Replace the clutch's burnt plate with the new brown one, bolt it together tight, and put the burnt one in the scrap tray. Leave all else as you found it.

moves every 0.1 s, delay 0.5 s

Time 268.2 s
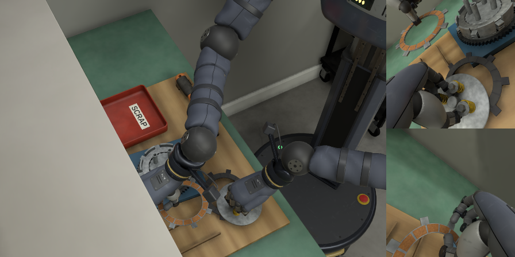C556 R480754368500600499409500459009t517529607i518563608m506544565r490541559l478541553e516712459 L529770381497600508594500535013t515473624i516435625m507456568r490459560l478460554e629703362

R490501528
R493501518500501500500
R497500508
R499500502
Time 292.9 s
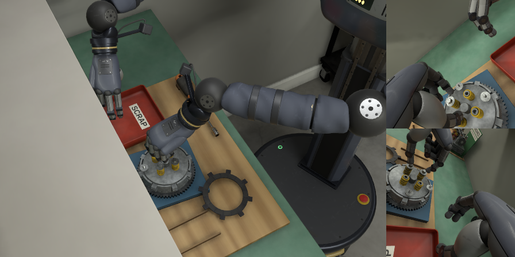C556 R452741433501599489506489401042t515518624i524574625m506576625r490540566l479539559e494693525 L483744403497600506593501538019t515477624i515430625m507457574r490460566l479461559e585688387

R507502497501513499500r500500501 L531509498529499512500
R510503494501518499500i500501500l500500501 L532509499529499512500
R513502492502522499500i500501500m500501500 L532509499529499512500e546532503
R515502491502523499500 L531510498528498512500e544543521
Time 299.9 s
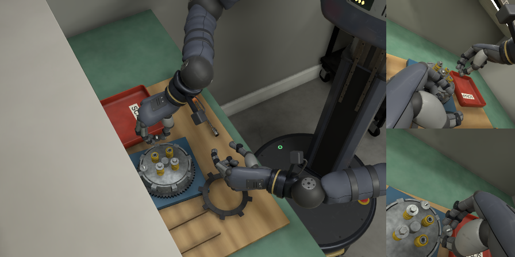C556 R478748414500600500403500477014t515532624i524560625m507561625r490542557l478541552e508719499 L519746403457521588590500544019t515477624i515430625m507457574r490460566l479461559e639725383

R517488508489513478500
R518491507489512477500t500508498m499495498r500501500
R517495505489512477500
R515499504490513477500
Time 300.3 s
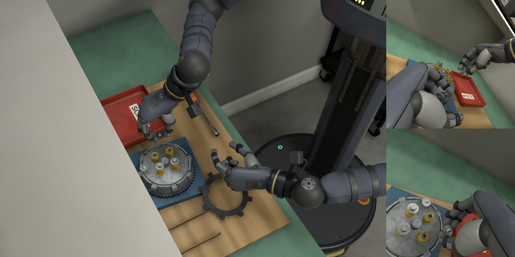C556 R480746415511599495402510483014t515532624i524560625m507561625r490542557l478541552e509719499 L519746403457521588590500544019t515477624i515430625m507457574r490460566l479461559e639725383

R514502503490513478500e518511503
R513503502490512478500
R513505501490512477500
R513507500489512477500
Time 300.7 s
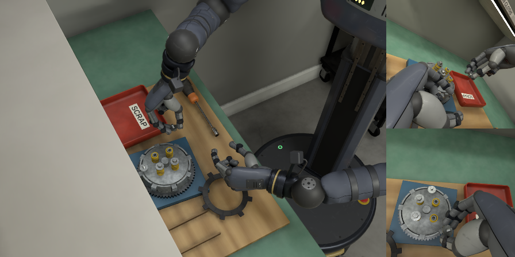C556 R489741418540588474409540496014t515532624i524560625m506561625r490542557l478541552e514723501 L519746403457521588590500544019t515477624i515430625m507457574r490460566l479461559e639725383

R514509500489512478500
R515510500490513478500
R515510499490513478500
R515510498489512478500e528509505
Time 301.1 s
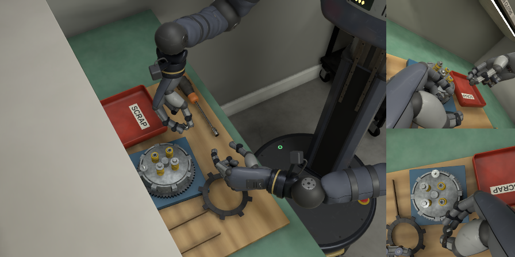C556 R495741418559566453427568504014t515532624i524560625m506561625r490542557l478541552e522728502 L519746403457521588590500544019t515477624i515430625m507457574r490460566l479461559e639725383

R516510498489512478500e522505515
R516510499490513478500e519503521
R516510499490513477500e520502522
R516510499489512478500e520501520
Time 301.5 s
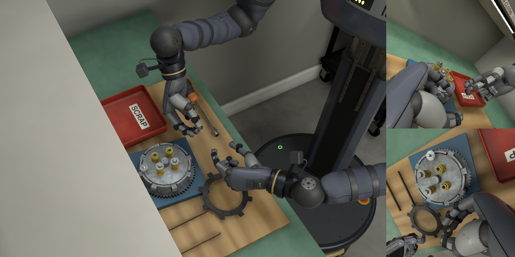C556 R502744417565536433454589503014t515532624i524560625m506561625r490542557l478541552e534733502 L519746403457521588590500544019t515477624i515430625m507457574r490460566l479461559e639725383

R515508498491510481500e517500517
R512506498493508485500e514499513
R506503499496505492500e508499508
R502502500
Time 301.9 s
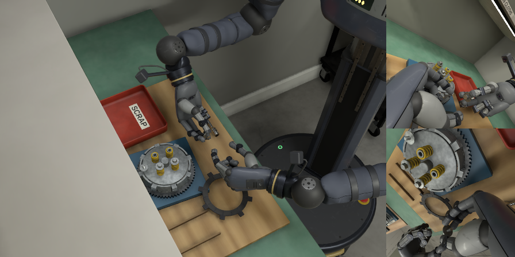C556 R508747416558504418485599494014t515532624i524560625m506561625r490542557l478541552e544736507 L519746403457521588590500544019t515477624i515430625m507457574r490460566l479461559e639725383

hold
hold
L497501505
L495502510499501500500
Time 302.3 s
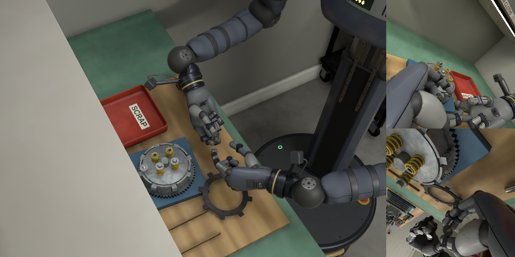C556 R513749415544480412509598482014t515532624i524560625m506561625r490542557l478541552e551736514 L519746403457521588590500544019t515477624i515430625m507457574r490460566l479461559e639725383

L493503513499502499500
L493503512499502499500
L494503510
L496503509
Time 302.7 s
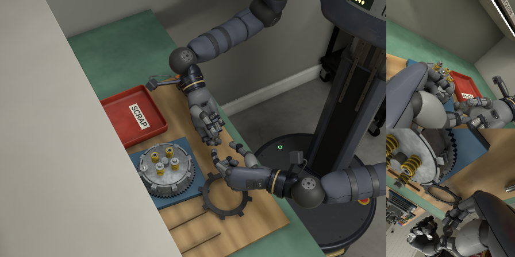C556 R513749415543479412509598481014t515532624i524560625m506561625r490542557l478541552e552736515 L519746403457521588590500544019t515477624i515430625m507457574r490460566l479461559e639725383

L497502508
L497502507
L498501505
hold
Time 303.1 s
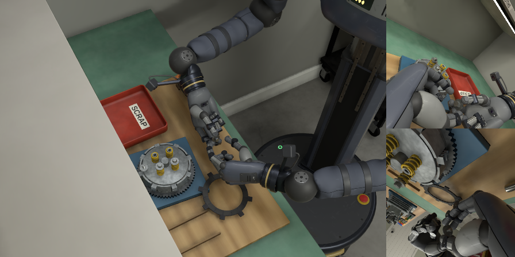C556 R513749415543479412509598481014t515532624i524560625m506561625r490542557l478541552e552736515 L516747409460523589591499542019t515477624i515430625m507457574r490460566l479461559e636725385

hold
hold
Lt500495500i500505500
hold
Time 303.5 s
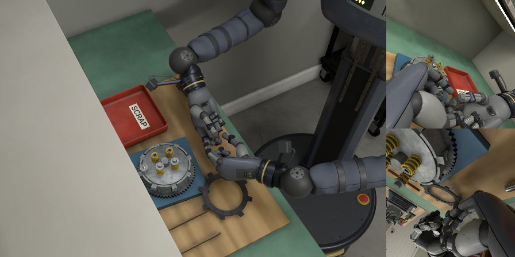C556 R513749415543479412509598481014t515532624i524560625m506561625r490542557l478541552e552736515 L515748412460523589591500542019t515477624i515430625m507457574r490460566l479461559e634726386

Lt500495500i500506500
Lt500496500i500506500
Lt500496500i500506500
Lt500496500i500506500
Lt500499500i500504499
Lt500494498i501507497m500499498r500500498l500500498
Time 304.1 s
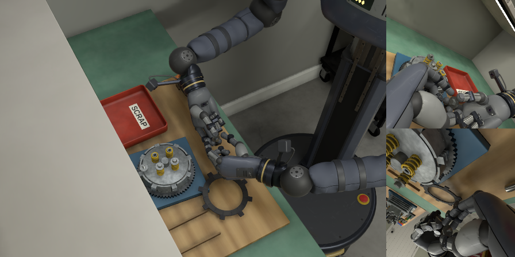C556 R513749415543479412509598481014t515532624i524560625m506561625r490542557l478541552e552736515 L515748412460523589591499542014t515473624i515433626m507457574r490460566l479461559e634726387

Lt501493498i502507497m500500497r500500497
L500500500t501491498i502509498m500500497l500500497
Li501508498m500500497r500500497
Lm500500497r500500497l501499498
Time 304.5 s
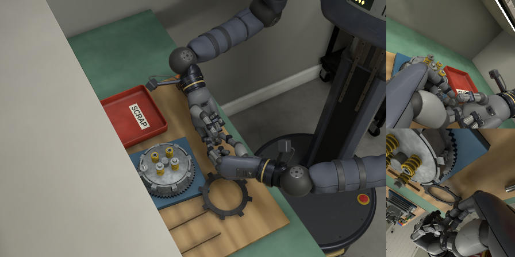C556 R513749415543479412509598481014t515532624i524560625m506561625r490542557l478541552e552736515 L515748412459523589591500542008t515470625i515438626m507457574r490460566l479461559e634726387

Lm500500497r500500497l501499498
hold
Lt501494499i501505499m500500498r500500498l500500499
Lt500498500i500502500m500500501r500500501
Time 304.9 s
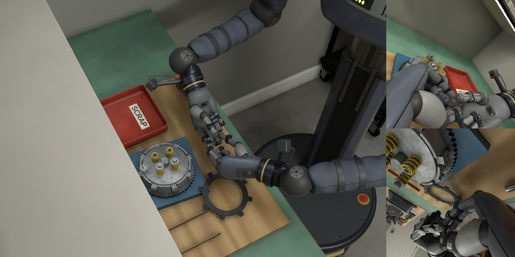C556 R513749415543479412509598481014t515532624i524560625m506561625r490542557l478541552e552736515 L515748412460523589591499542007t515470624i516439625m507457571r490460563l479460557e634726387

Lt500501500i500499500l500500501
Lt500502500i500498500
Lt500502499i500498499
hold
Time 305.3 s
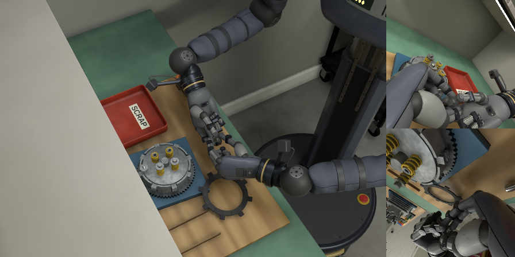C556 R513749414543479412509598481014t515532624i524560625m506561625r490542557l478541552e552736515 L514748412460523589591499542007t515470624i516440625m507456568r490460560l479460555e634726387

Lt500501500
Lt500500501
Lt500499500
L500500499t500499500
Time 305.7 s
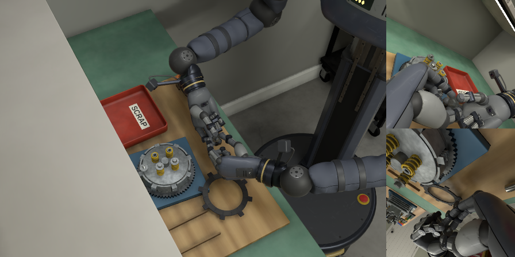C556 R513749415543479412509598481014t515532624i524560625m506561625r490542557l478541552e552736515 L514748412459523589591500542010t515472625i516438626m507456569r490460561l479460555e634726387

L500500498
L500500498
hold
hold
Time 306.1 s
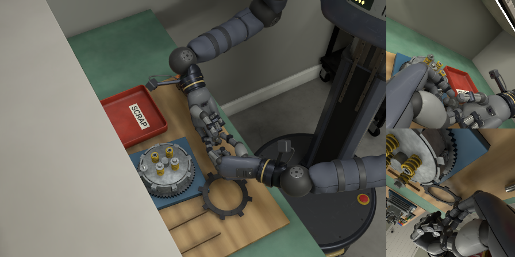C556 R513749415543479412509598481014t515532624i524560625m506561625r490542557l478541552e552736515 L515748412459523589591500542012t515473625i516437625m507456569r490460561l479460555e634726387

Lt500495500i500502501m499500506r500500505l500501504
Lt500494500i500503501
Lt500499499i500504500
Ri499495499m500494498 Lt500497499i500503499
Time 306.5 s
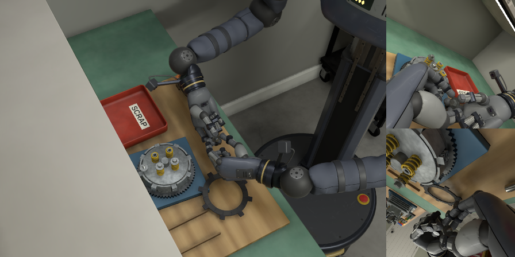C556 R513749415543479412509598481014t515532624i524560625m506561625r490542557l478541552e552736515 L515748411459523589591500542011t515472625i516437625m507456569r490460561l479460555e634726387

Lt500492498i500506498m500500499r500500499
Lt501489498i501508498m500500497r500500497l500500497
Ll501500497
Lm500500497r500500497
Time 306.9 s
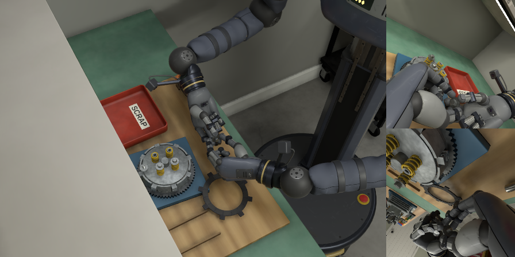C556 R513749415543479412509598481014t515532624i524560625m506561625r490542557l478541552e552736515 L515748411460523589591500542009t515471625i516438626m506457574r490460566l479461559e634726387

Lt500491498m500500497r500500497l501499498
Lm500500497l500500498
Lm500500497r500500497l500500498
Lm500500497l500500498
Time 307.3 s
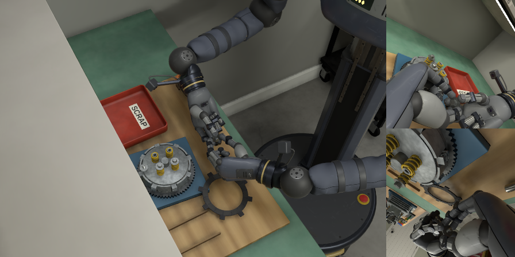C556 R513749415543479412509598481014t514532624i524560626m506561626r490542557l478541552e552736515 L515748411459523589591499542008t515470625i515439626m506456573r490460564l479461558e634726387

hold
Lm500500497r499499498l500499498
hold
Lt500493498i501505498r500499499
Lt500498499i500502499m500500501r500500501l500500501
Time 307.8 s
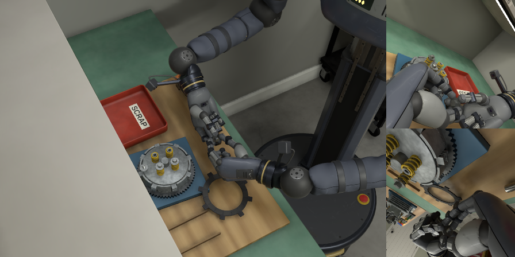C556 R513749415543479412509598481014t514532624i523559626m506561626r490542557l478541552e552736515 L515748411460523589591499542007t515470625i516439626m506456568r491460560l479460554e634726387

Lt500501500i500499500r501501501l500501501
Lt500502500i500498500
Lt500503500i500497500m500500501
hold
Lt500502500i499498500
L500500501t500499500i499498500m500500502r499500502l501500501
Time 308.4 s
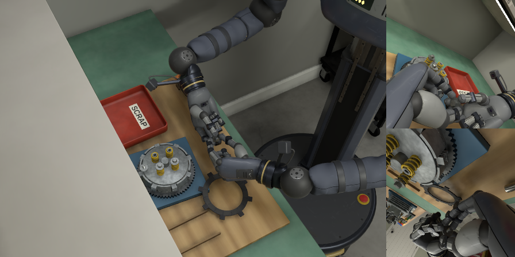C556 R513749415543479412509598481013t514532624i523559625m506561626r490542557l478541552e552736515 L515748411460523589591499542008t515470625i516439625m506456565r490459558l479459552e634726387

Lr499500503l500500502
L500500501t500498500m500500502r499500504
Lt500494500i501505500m500501506r500500506l500501505
Lt500494500
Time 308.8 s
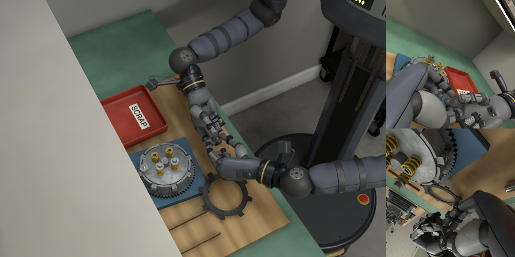C556 R513749415543479412509598481014t514531625i523559625m506561626r490542557l478541552e552736515 L515748411460523589591499542012t515473625i516436625m506456567r491460559l478460553e634726387

Lt500499500i501506500m500500504
Lt500497499i500502499
Lt500492498i500505498m500500499r500499499
Lt501489497i501507498m500500497r500500497l501500498
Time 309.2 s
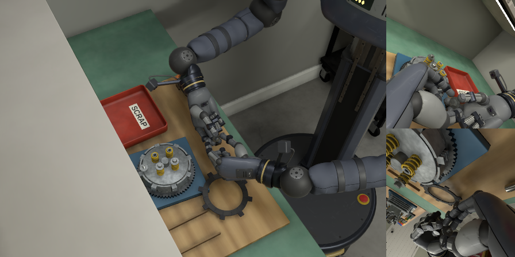C556 R513749415543479412509598481014t514531625i523559625m506561626r490542557l478541552e552736515 L514749412460523589591499542013t515473625i515434626m506456569r490460562l478460555e634726387

hold
Lt500491498m500500497r500500497l501499497
Rt500506499i501500500m500495498 Lt500495499i500503499m500500497r500500497
Rt500505499i500501500m500496498r500500501l501500501 Lm500500497r500500497l500500498
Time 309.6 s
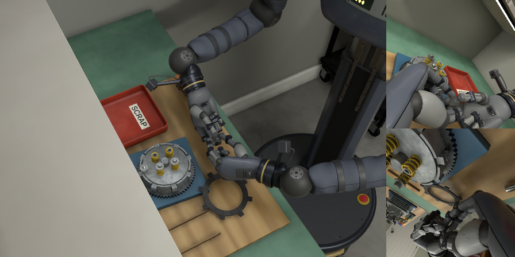C556 R513749415543479412509598481013t515531625i523559625m506561626r490542557l478541552e552736515 L514749412460523589591499542009t515471625i516439626m506457574r490460566l479461559e634726387

Ri500501500l501499501 Lm500500497r500499498l500499498
Rm500497499r500499502l500499502
hold
hold
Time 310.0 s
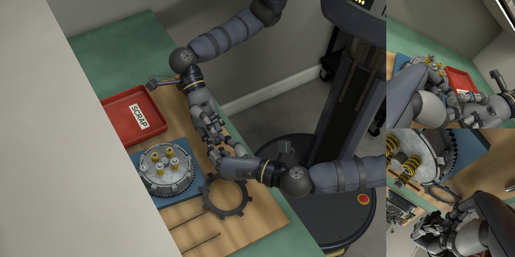C556 R513749415543479412509598481011t515532624i523557625m506561625r490542557l478541552e552736515 L514749412460523589591499542004t516468624i516441625m506456571r490460563l479461557e634726387

Rt500502499m500498499
Rt500499500m500499500r500500499l500500499
Rt500498500i500502500m500501500
Rt500497500i500503500m500503500
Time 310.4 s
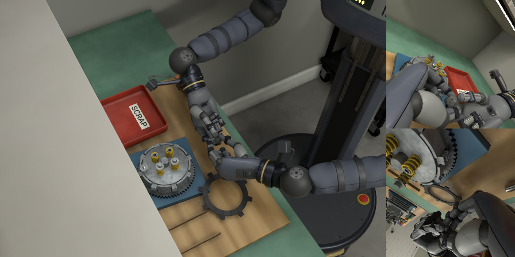C556 R513749415543479412509598481012t515532625i523558625m506561625r490542558l479541553e552736515 L514749412460523589591499542004t515468624i516441625m507456568r490459561l479460554e634726387

Rt500496500i500505500m500504499
Rt500494500i500508501m500507500r500500502l501500502
Rm500505500r500500503l501499503
Ri500505500r500500504l501498503
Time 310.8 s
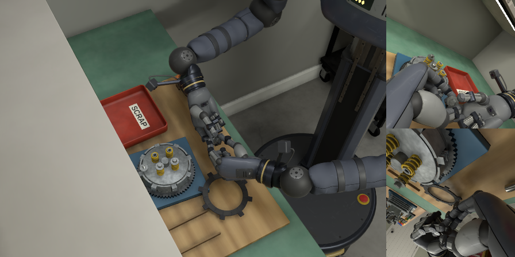C556 R513749415543479412509598481013t515532625i523558625m506561626r490541559l478540554e552736515 L514749412460523589591499542004t515468624i516441625m507456567r490459560l479459554e634726387

Rr500500503l501498503 Lm500500501l500500501
L500500500
Rr500500502l500500502
Rr500500502
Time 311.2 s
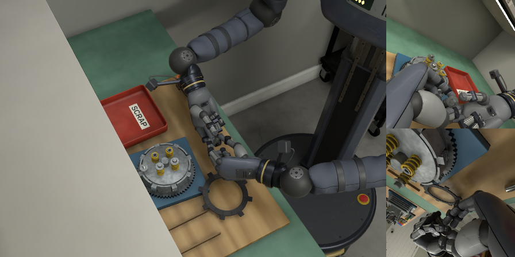C556 R513749415543479412509598481023t515527625i523563625m506566625r490541559l478540553e552736515 L514749412459523589591500542004t515468624i516441625m507456567r490459560l479459554e634726387

Rr500500502
Rt500501500l500501501
Rr500499501
R499500502r500499501
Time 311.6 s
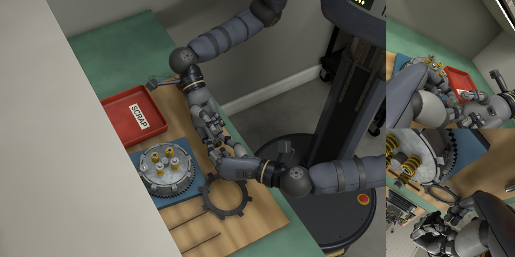C556 R513749415543479412509598481029t515524625i523568625m506569626r490541564l479538558e552736515 L514749412460523589591500542004t515468624i516441625m507456568r490459561l479459555e634726387

R497501506
R496502510
R495503512
R494503512
R495502510
R497501507
hold
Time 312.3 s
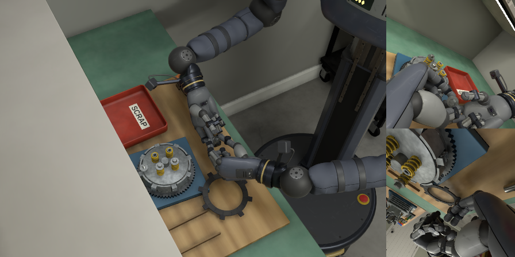C556 R513749416543479412509598481028t515525625i523568625m506569626r490540566l478539559e552736515 L514749412460523589591500542004t515468624i516441625m507456568r490459561l479459555e634726387

hold
R500500500
hold
R498497503500498503500
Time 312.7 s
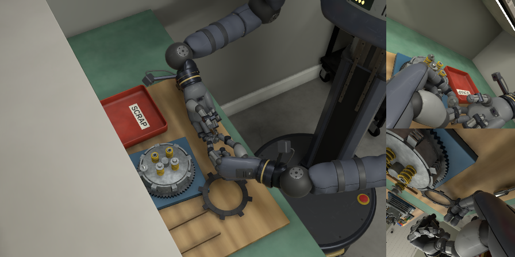C556 R510750420543479412509598481028t515525625i523568625m506569626r490540566l478539559e551735518 L514749412460523589591500542004t515468624i516441625m507456568r490459561l479459555e634726387

R494493508501495507500
R489487514502491514500
R484481519503486521500
R481480519504482525500
R482484514505480528500
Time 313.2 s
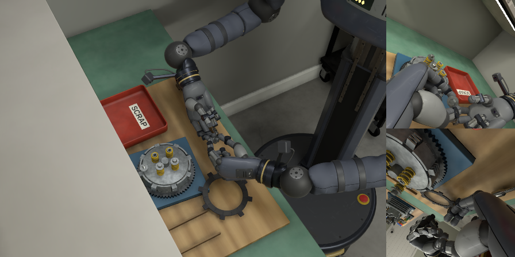C556 R510750421543479412509598481028t515525625i523568625m506569626r490540566l478539559e551735519 L514749412460523589591500542004t515468624i516441625m507456568r490459561l479459555e634726387

R483490509505480530500
R483492506504480531500
R484493506504479531500
R485494506505479531500
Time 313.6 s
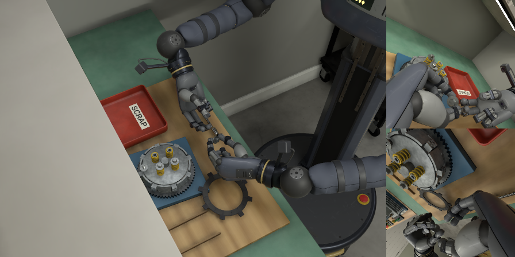C556 R506746427557492418492598484028t515525625i523568625m506569626r490540566l478539559e543732523 L514749412459523589591500542004t515468624i516441625m507456568r490459561l479459555e634726387

R485494505505479531500
R485494505505479531500
R486494505505480531500 L500500501497503501500
R487494505505480531500 L499501502493508504500
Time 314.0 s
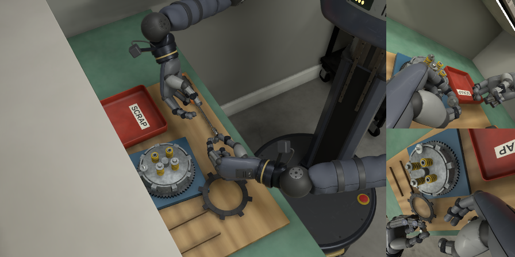C556 R499742432575526438455588483028t515525625i523568625m506569626r490540566l478539559e527725526 L514749412459523589591499542004t515468624i516441625m507456568r490459561l479459555e634726387

R488495506504479531500 L498503503489512507500
R487496506504479531500 L497504504485515509500
R488498505505480531500 L496504505483517509500
R489500504505480530500 L496503505483518509500
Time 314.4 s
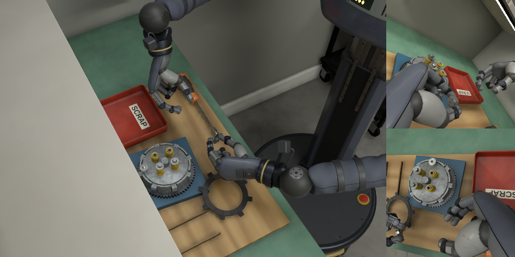C556 R492741436569563465428562470028t515525625i523568625m506569626r490540566l478539559e516717528 L514749412459523589591499542004t515468624i516441625m507456568r490459561l479459555e634726387

R488501504503477526500 L497504506484518510500
R486502504501473520500 L498504506484517510500
R485504504500469512500 L498504506483517509500e477485495
R484505504500465505500 L497503506483517509500e476483495
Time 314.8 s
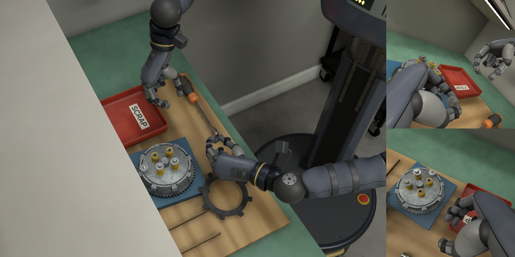C556 R486740439540591488419529449028t515525625i523568625m506569626r490540566l478539559e510710533 L514750413471533590596513526004t515468624i516441625m507456568r490459561l479459555e628725387

R482506503500463501500e483472504 L497503506483518510500e476483498
R480507502500463499500e485484494 L498504506483518510500e478482497
R480507501499463499500e488498485 L498504507483517509500e479479494
R481507501499463500500e490508476 L498504507484517509500e479478494
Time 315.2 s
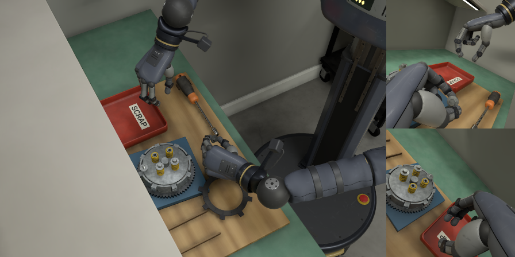C556 R479741441505600500436503424028t515525625i523568625m506569626r490540566l478539559e508702539 L513753415488552585595529496004t515468624i516441625m507456568r490459561l479459555e617720387

R485507500499466500500 L499504507484517510500e480478495
R489505500499473500500 L499504507483518510500t502495499i500502500e482479497
R493503500500483500500 L499504506483518510500e482479498
R498502500500492501500 L499504507484517509500e484480499
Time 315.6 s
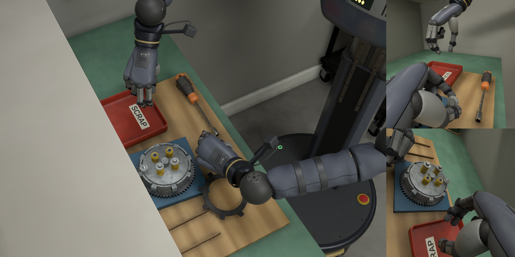C556 R471744443500600501483501402028t515525625i523568625m506569626r490540566l478539559e502692540 L513755417500571571585537463004t515468624i516441625m507456568r490459561l479459555e607713385

R500500500 L500505507483517509500t500496499i500504499e487484501
R501499501500500500500 L501505507483517510500e489489502
L500506506485516509500
L500507505487514508500
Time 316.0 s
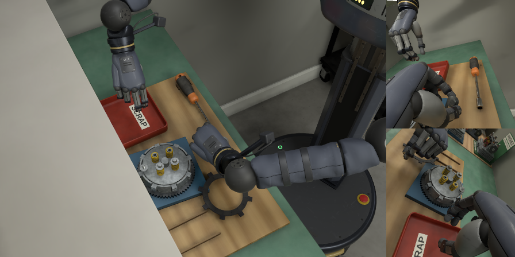C556 R464746443501600500530500404028t515525625i523568625m506569626r490540566l478539559e498696530 L512757419504586551567535434004t515467624i516441625m507456568r490459561l479459555e599703383

L500511505490510505500
L500515503495505503500
L500517502
L500518501
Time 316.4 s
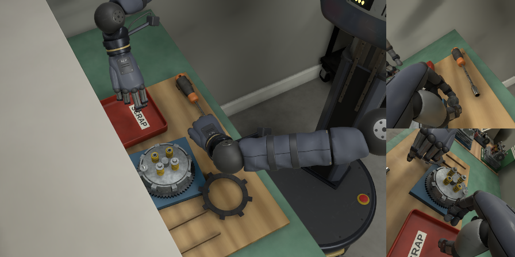C556 R464747443500600500536500407028t515525625i523568625m506569626r490540566l478539559e497696528 L512760421501596527543524413003t516466624i516440626m507456568r490459561l479459555e593697383

L500516500
L501512500t500496499i501505499
L501509500
L500507500t500495499m500500499
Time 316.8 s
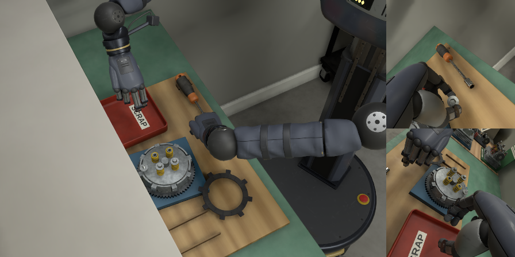C556 R464747443500600500536500407028t515525625i523568625m506569626r490540566l478539559e497696528 L511765422496599513527513405003t516466624i516440626m507456568r490459561l479459555e591696386

L500505500l500500499
hold
L500502500t500494498i501505498r499499499
Lt500493498i501506498m500500499
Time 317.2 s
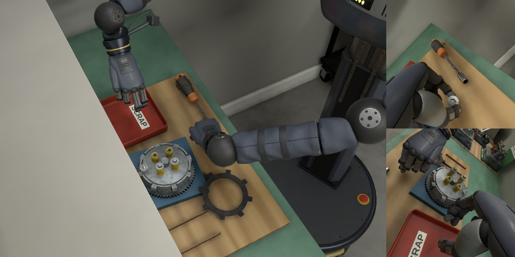C556 R464747443500600500536500407028t515525625i523568625m506569626r490540566l478539559e497696528 L512772423496599513527514405003t516466624i516440626m507456568r490459561l479459555e589699391

Lt500492498i501507498r500499498l500500499
L500500500m500499498
Lr500500498l500500499
hold
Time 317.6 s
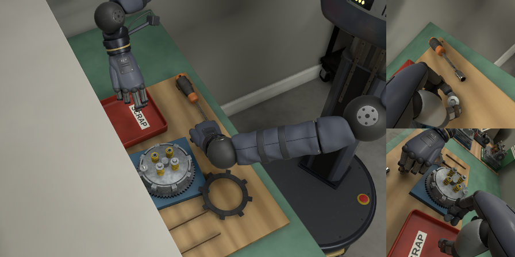C556 R464746443500600500536500407028t515525625i523568625m506569626r490540566l478539559e497696528 L512773423496599513527514405003t516467625i516441626m507456568r490459561l478459554e589699393

hold
hold
L500500500
hold
hold
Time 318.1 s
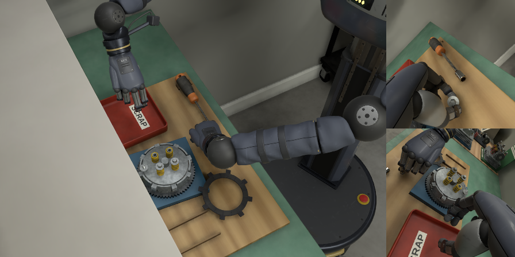C556 R464747443500600500536500407028t515525625i523568625m506569626r490540566l478539559e497696528 L511773423496599513527514405003t516466625i516441625m507455566r490458558l478459553e589699393

Lt500494499i501505499m500500499
Lt500498500i500501500m500500499
Lt500501500i500499500m500500501
Lt500503500i500498500m500500501
Lt500504500i500497500
Lt500505500i499495500
Lt499511500i499491500m500501503r500501504l501501502
Lt499512500m500501504l501502503
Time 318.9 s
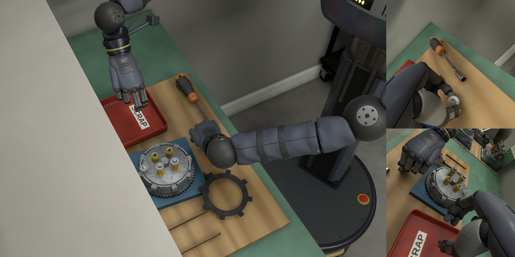C556 R464747443500600500536500407028t515525625i523568625m506569626r490540566l478539559e497696528 L511773423496599513527514405004t516467625i516441626m507455565r490458558l478459553e589699393

Lt499511500m500500503l501502503
Lt499509500m500500502r500500502l501501503
Lm500500502r500500502l500500502
R500500499 Lr500500502l500500502
